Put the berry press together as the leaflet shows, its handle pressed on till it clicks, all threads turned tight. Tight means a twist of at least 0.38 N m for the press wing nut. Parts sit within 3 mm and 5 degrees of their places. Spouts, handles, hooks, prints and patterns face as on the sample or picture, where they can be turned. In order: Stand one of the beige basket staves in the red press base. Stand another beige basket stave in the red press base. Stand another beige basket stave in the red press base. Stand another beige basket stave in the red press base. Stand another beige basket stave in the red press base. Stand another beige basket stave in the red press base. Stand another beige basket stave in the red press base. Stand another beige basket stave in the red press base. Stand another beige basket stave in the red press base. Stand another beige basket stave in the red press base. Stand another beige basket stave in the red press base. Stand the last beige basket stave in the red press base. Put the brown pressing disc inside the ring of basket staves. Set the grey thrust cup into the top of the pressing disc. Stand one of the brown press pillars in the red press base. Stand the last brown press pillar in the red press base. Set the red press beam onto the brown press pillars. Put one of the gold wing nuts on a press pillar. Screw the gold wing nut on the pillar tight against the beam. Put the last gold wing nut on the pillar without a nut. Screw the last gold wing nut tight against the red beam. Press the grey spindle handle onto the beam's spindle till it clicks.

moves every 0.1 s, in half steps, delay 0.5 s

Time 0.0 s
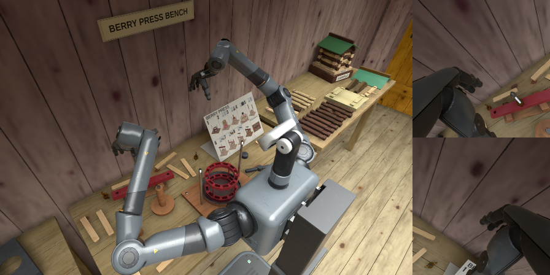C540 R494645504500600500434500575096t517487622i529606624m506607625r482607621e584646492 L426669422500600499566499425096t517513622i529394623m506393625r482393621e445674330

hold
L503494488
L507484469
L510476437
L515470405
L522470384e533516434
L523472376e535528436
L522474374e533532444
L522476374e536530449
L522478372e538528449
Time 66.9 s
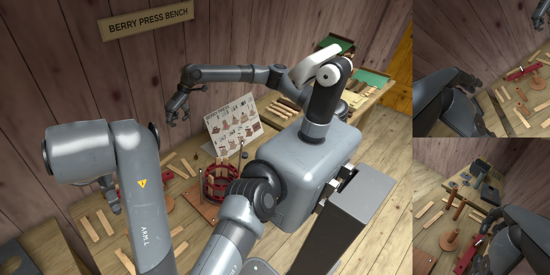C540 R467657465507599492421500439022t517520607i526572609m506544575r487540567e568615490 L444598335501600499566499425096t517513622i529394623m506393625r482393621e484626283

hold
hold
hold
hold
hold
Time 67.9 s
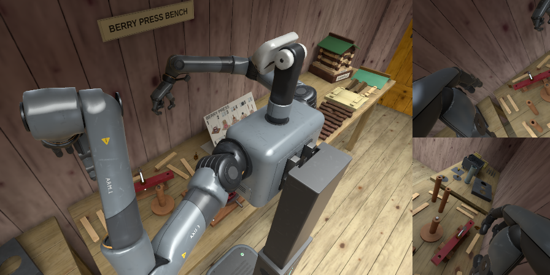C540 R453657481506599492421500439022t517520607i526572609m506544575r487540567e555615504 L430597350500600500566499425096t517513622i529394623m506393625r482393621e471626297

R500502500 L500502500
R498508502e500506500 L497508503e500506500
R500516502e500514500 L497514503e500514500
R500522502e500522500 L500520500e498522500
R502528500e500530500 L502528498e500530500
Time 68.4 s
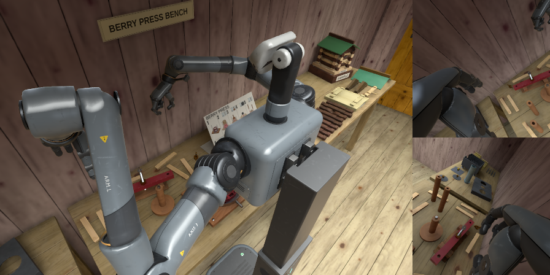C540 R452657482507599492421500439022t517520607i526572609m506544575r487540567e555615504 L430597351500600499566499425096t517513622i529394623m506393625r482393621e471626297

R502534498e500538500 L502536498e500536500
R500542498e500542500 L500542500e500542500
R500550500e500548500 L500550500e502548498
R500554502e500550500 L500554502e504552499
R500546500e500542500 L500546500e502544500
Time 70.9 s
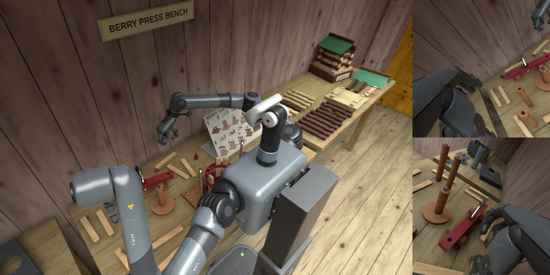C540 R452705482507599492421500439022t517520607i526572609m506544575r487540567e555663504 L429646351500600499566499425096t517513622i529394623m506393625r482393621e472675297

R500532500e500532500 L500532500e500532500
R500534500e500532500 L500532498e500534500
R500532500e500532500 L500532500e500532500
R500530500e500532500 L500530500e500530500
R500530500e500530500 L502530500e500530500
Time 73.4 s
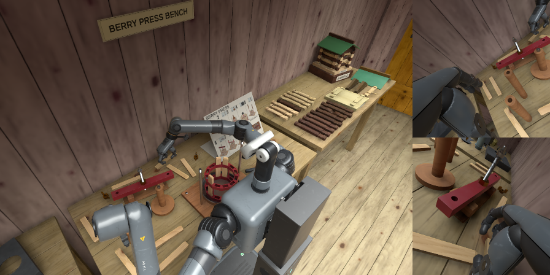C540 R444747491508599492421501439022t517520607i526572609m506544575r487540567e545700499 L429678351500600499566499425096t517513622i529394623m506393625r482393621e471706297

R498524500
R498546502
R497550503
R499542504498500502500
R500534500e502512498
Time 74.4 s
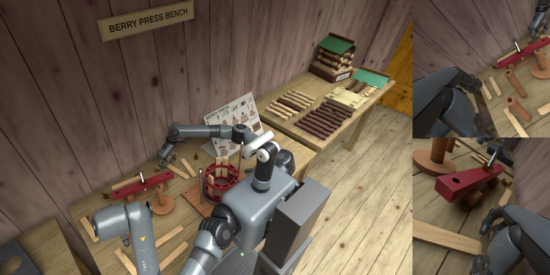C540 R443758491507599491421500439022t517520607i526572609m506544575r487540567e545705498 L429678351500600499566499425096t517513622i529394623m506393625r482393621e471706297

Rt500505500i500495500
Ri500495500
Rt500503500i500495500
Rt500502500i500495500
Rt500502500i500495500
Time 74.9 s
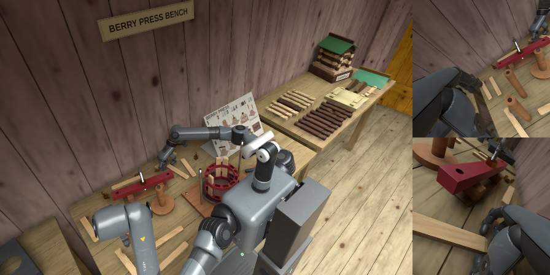C540 R443761491507599491421500439021t517520607i526572609m506544575r487540567e544706498 L429677351500600499566499425096t517513622i529394623m506393625r482393621e471706297

Rt500503500i500495500
Rt500503499i500495498m500500499r500500499
Rt501509496i499491494m500500497r500500497
Rt502514494i499487491
Ri499487492m500500497r500500497
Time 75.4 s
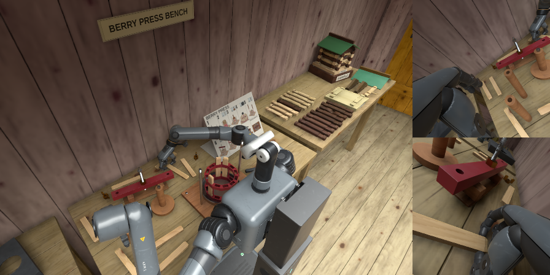C540 R443761491507599491421500439012t518525608i525564609m506544575r487540567e544706498 L429678351500600499566499425096t517513622i529394623m506393625r482393621e471706297

Rt502515495i499484492m500500497r500500497
Rm500500497r500500497
Rt502515494m500500497r500500497
hold
Rm500500497r500501497
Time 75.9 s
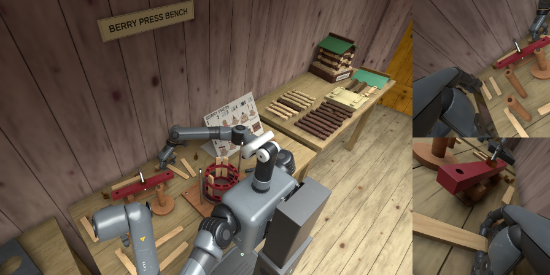C540 R443761491507599491421500439010t517527607i525563609m506544572r487540563e544706498 L429678351500600499566499425096t517513622i529394623m506393625r482393621e471706297

R500492500e502490500 L500490500e500492500
R500476500m500500497r500501498e502474500 L500476500e500476500
R500460500e502462500 L502460500e498462502
R502452498e502458500 L502452500e495456503
R502450500m500501499r500501499e502456500 L502452500e496454501
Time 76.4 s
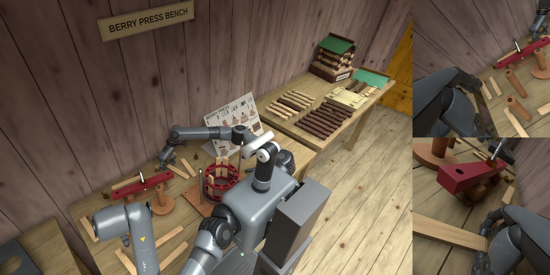C540 R443760491507599491421500439010t517527608i525563610m506544567r487541559e544706498 L429678351500600499566499425096t517513622i529394623m506393625r482393621e471706297

R500458500e500460500 L500458500e500458500
R500466500e500464500 L500464500e502464500
R500464500e500462500 L500462500e500462500
R500464500e500464500 L500466498e500466500
R500468500e500468500 L500468498e502470500
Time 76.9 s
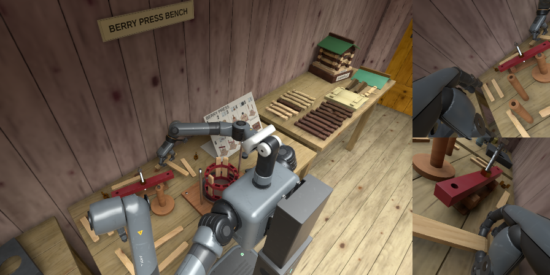C540 R444750491507599491421500439010t517527608i525563610m506544564r487542557e545696498 L429667351500600499566499425096t517513622i529394623m506393625r482393621e470696298

R500478500e500472498 L500478500e507476497
hold
hold
hold
hold
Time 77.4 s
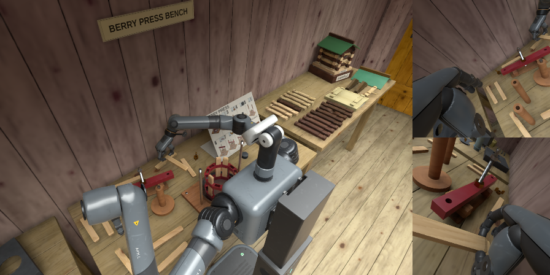C540 R443740491507599491421500439010t517527608i525563610m506545564r486543556e545687498 L429657351500600499566499425096t517513622i529394623m506393625r482393621e470687298

hold
R502476498505492505500
R504450499510482512500
R507430497512472519500
R510418494511466523500
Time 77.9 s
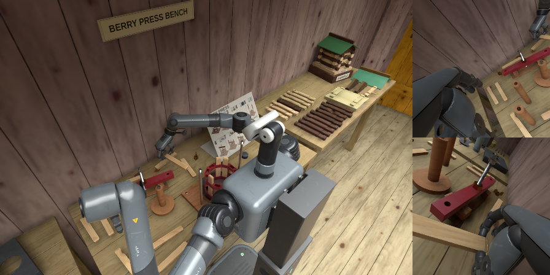C540 R443739491507599491421500439010t517527608i525563610m506545564r486543556e544685498 L429656351500600499566499425096t517513622i529394623m506393625r482393621e471685297

R515402489512460529500e529470519
R520392484511454533500e535466520
R529388478511452535500
R539392472506452536500
R549398464502450539500
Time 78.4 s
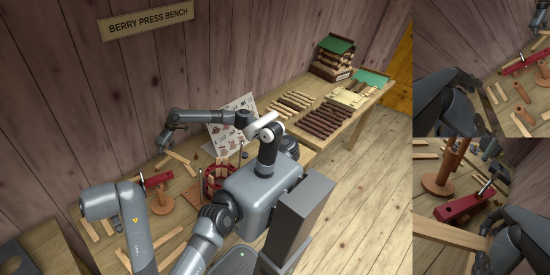C540 R444726491494600500434496425010t517527608i525563610m506545564r486543556e548681501 L429656351500600499566499425096t517513622i529394623m506393625r482393621e471685297

R557406457500450539500
R562416450496450538500e544510516
R570426444492450537500e542516513
R575440437486450536500e537532508
R578448433482450535500e532540505
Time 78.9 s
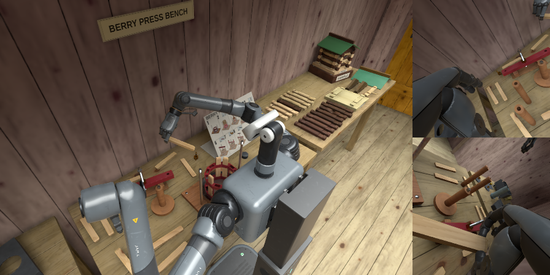C540 R452696483460592498477488404010t517527608i525563610m506545564r486543556e559676506 L429656351501600499566499425096t517513622i529394623m506393625r482393621e471685297

R581460432480448535500e526544502
R583472428479448532500e519554498
R584478426473448529500e507572489 L500498500
R582486424470448526500e484604472
R580494428468452524500e474612459
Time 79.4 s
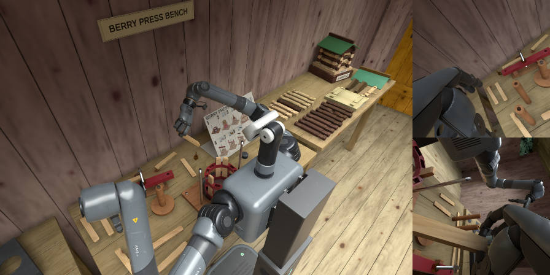C540 R471676467438571467528481406010t516527608i525563610m506545564r486543556e570681509 L429656351501600499566499425096t517513622i529394623m506393625r482393621e471685297

R575502431469454522500e472606449
R567506437472458516500e473592445
R560510442473462512500e480574451
R553518446477468509500e495558460
R547528453483474504500e507550467
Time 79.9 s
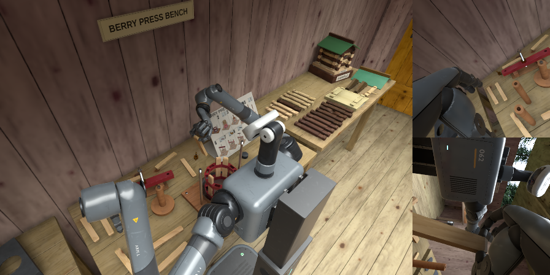C540 R494670446446541426572476434010t516527608i525563610m506545564r486543556e571703504 L429656351500600499566499425096t517513622i529394623m506393625r482393621e471685297

R534544469489486502500e521542472
R518558484e531536478
R508554493500498500500e528524486
R502540498
R500522500
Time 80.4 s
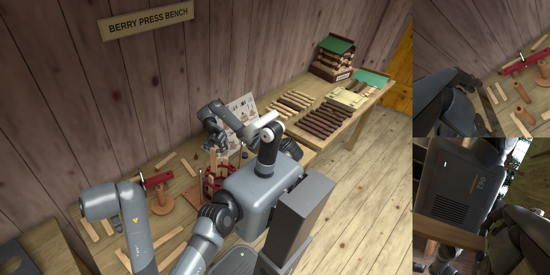C540 R511673430470518406591475466010t516527608i525563610m506545564r486543556e568722492 L429656351500600499566499425096t517513622i529394623m506393625r482393621e471685297

Rt504515494i499484491
hold
hold
R498502500
R496506499
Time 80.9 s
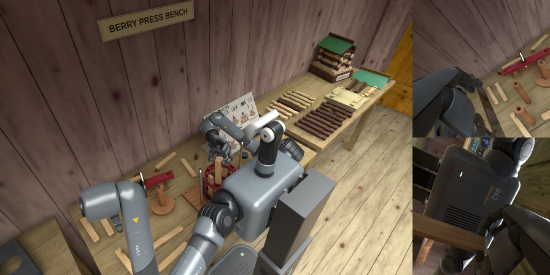C540 R513685427472515405592475469010t516527608i525563610m506545564r486543556e574729488 L429656351500600499566499425096t517513622i529394623m506393625r482393621e471685297

R495508497
R497510497
R498512498
R500512500
R500510500
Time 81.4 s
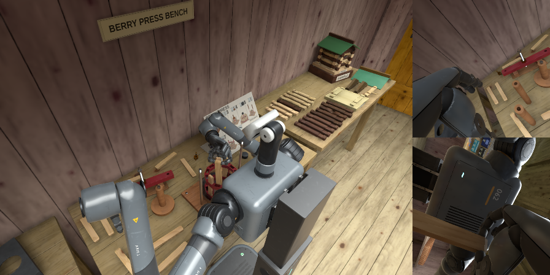C540 R513685427472516405592475469010t517527608i525563610m506545564r486543556e574729488 L429656351500600499566499425096t517513622i529394623m506393625r482393621e471685297

R500498500
R500494502
hold
hold
hold
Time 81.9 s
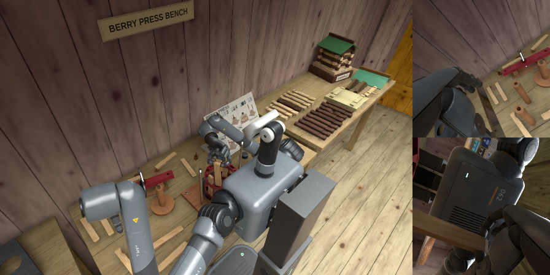C540 R512688427472515405592475469010t516527608i525563610m506545564r486543556e575730487 L429656351500600499566499425096t517513622i529394623m506393625r482393621e471685297

hold
R500496498
R500492498
hold
hold
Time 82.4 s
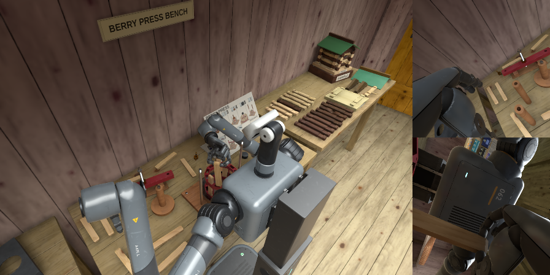C540 R512687427472516405592475469010t517527608i525563610m506545564r486543556e574729488 L429656351500600499566499425096t517513622i529394623m506393625r482393621e471685297

R502498500
hold
R500500500
hold
hold
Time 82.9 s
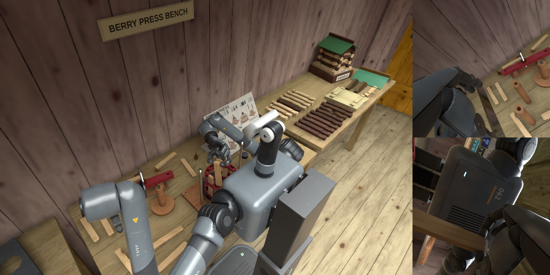C540 R512686427472516405592475469010t517527608i525563610m506545564r486543556e574729488 L429656351500600499566499425096t517513622i529394623m506393625r482393621e471685297

hold
R500500500
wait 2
R498502502
R495502503
R493504505
R492504507
R492506507
R495508503
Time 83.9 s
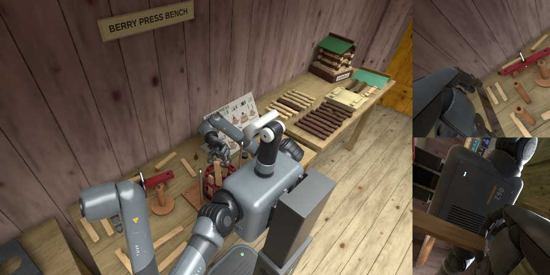C540 R512686427472516405592475469010t517527608i525563610m506545564r486543556e574729488 L429656351500600499566499425096t517513622i529394623m506393625r482393621e471685297

R498510500
R500510500
R500512500
hold
R502504500
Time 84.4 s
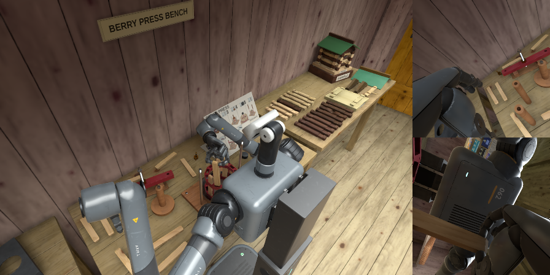C540 R510688428472516405592475469010t517527608i525563610m506545564r486543556e573729487 L429656351500600499566499425096t517513622i529394623m506393625r482393621e471685297

hold
hold
hold
hold
R508506500501498506500
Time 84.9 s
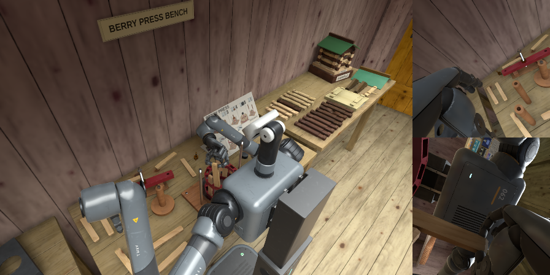C540 R510690428472516405592475469010t517527608i525563610m506545564r486543556e574730487 L429656351500600499566499425096t517513622i529394623m506393625r482393621e471685297

R515514497501494513500
R515522497506494511500
R511532498509496506500
R506542499514500501500e517498506
R502548498517500496500e517496508
R500550500518502494500e513498505
R500550500515502495500e514500503
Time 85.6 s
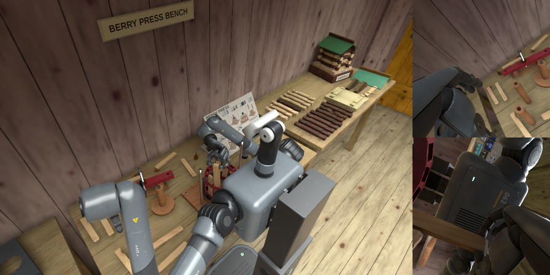C540 R512692428474515405594480471010t517527608i525563610m506545564r486543556e575731486 L429656351500600499566499425096t517513622i529394623m506393625r482393621e471685297

R500542500
R500532500504500499500
R500518500
hold
hold
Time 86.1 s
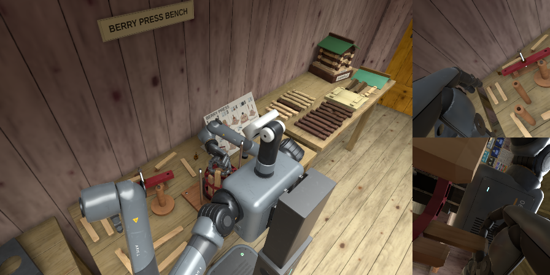C540 R513705427474528407593483469010t517527608i525563610m506545564r486543556e579731487 L429656351500600499566499425096t517513622i529394623m506393625r482393621e471685297

hold
hold
Rt505515494
R502498502
hold
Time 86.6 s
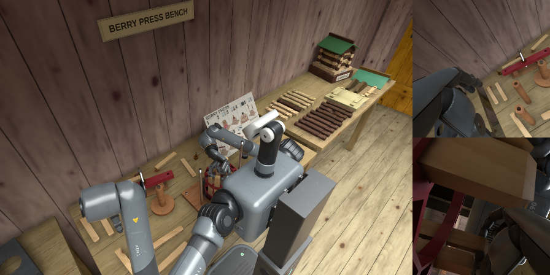C540 R513711427474531408593483468010t517527608i525563610m506545564r486543556e580732486 L429656351500600499566499425096t517513622i529394623m506393625r482393621e471685297

hold
hold
Rt501508497i499492496
Rt499500500i500499500
Rt500499500i500501500
Rt501498500i500501500
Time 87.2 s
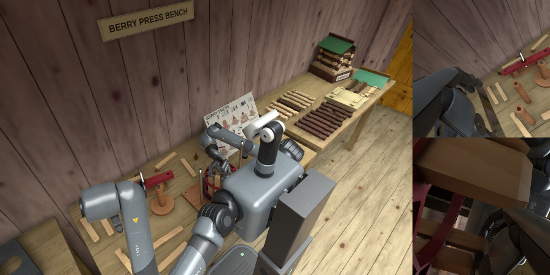C540 R513710428474531408593484468010t518527608i525563610m506545564r486543556e580732486 L429656351500600499566499425096t517513622i529394623m506393625r482393621e471685297

Rt501497500i500502499
Rt500497500i500502499
Rt500496500i500504500
Rt500499500i501504500m500499504r500499503
Rt499501500m500499507r500498506
Rt499502499m500499507r500498508
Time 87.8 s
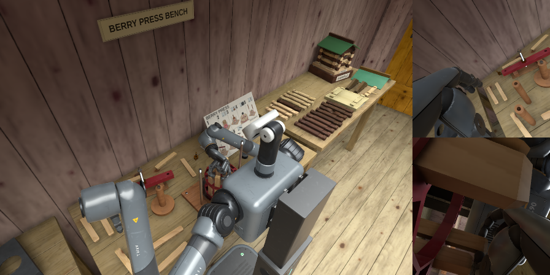C540 R513710428474531408593484468014t518525608i526565610m506545564r486543556e580732486 L429656351500600499566499425096t517513622i529394623m506393625r482393621e471685297

Rm500500506
Ri500499500m500500504r500500504
Rm500500503
hold
Rr500500501
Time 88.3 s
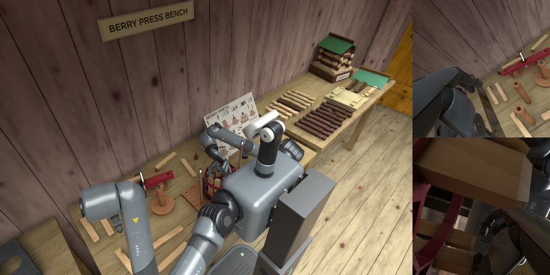C540 R513710428474531408593484468017t517523608i526569609m506544570r487541562e580732486 L429656351500600499566499425096t517513622i529394623m506393625r482393621e471685297

Lm500501500
Lm500515500r501508501
Lm500547486r503537497
Li500501500m500554466r505562472
Lm500540455r504553453
Lm500517466r501525453
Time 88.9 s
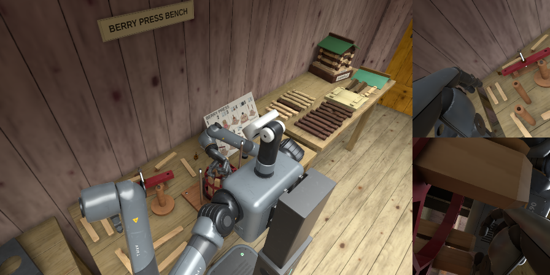C540 R513710428474531408593483468016t517524607i526569609m506544575r487541566e580732486 L429656351500600499566499425096t517513622i529394623m506393625r482393621e471685297

Lm500505484
hold
Lr500500497
R500488500 L492506507500504500500t500495502i499510502
R500466500 L476516517500512498500t500489502i499516500e510488494
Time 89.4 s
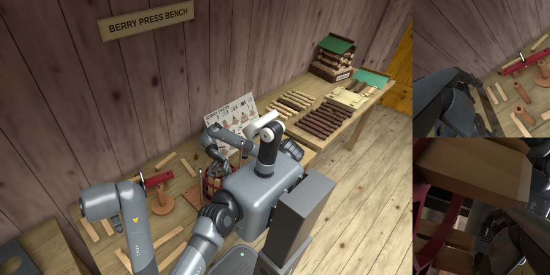C540 R513710428474531408593484468016t517524607i526569609m506544575r487541567e580732486 L429656351500600499566499425071t517513622i529395624m506455580r487460577e471685297

R502450502502506500500 L457536529503524495500t500489501i499515497e512486492
R502444509509520498500 L442562540504534493500t500490500i499511491
R506440520513532495500 L437584545504540493500t500491495i499511485
R511438533516538493500 L441600544504546493500t500488488i499511488
R520440549517544489500 L448614540504548493500t500488485i500506494e490508506
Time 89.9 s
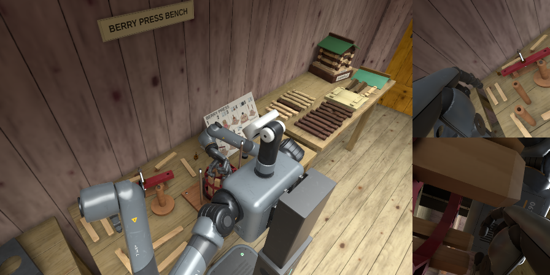C540 R513707428474531408593483468016t517524607i526569609m506544575r487541567e579731487 L427658353501600499563499422060t517508623i528405625m506456575r487460567e472684297

R525438561518550485500e569450538 L458620532502548492500t500489489i500503499
R530440570518554484500e579442534 L466624525500546490500t500500501i500503499m500500499
R535444573518556482500 L473628521500546490500t500493502i499511497m500500497r500500498
R539450574515556479500 L478630518500548492500t500498498i500501500m500500499r500499500
R540454577513556476500 L483630513498548491500t500499495i500498501m500500501
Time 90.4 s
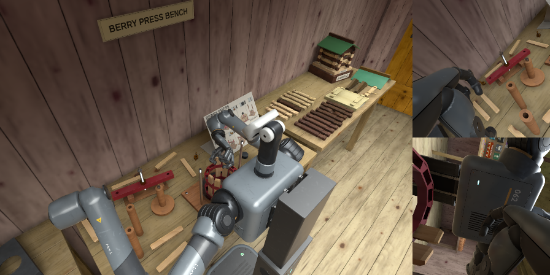C540 R515692435451544425578485440016t517524607i526569609m506544575r487541567e587723495 L412681364510600500528497404031t517488613i527424609m506456575r487460567e470685298

R543458575510556475500 L488628510497546493500t500502497r500500501
R545460574508556475500e575444492 L492624508497544493500t500499499e457486536
R549460572506556473500 L496610507497540493500e459488538
R552462571502556472500 L497592503497532495500t500498500e463498537
R556466570500556473500 L500572502497522497500e478514524
